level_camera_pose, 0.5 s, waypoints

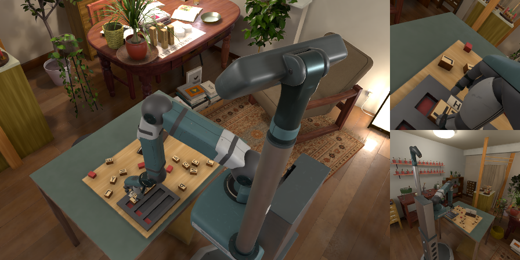R -249 1185 731, -11 99 -13, -82 -2 57, 24, tips 15 19 124, 15 73 126, 6 44 68. Base. Camera 1247, 2 72 70, 100 -3 0
R438796433489599487418498557024t500500500i500500500m500500500 B500500500

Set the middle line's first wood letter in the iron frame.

R425793460497594535401493508029t500497500i500505500m500500505
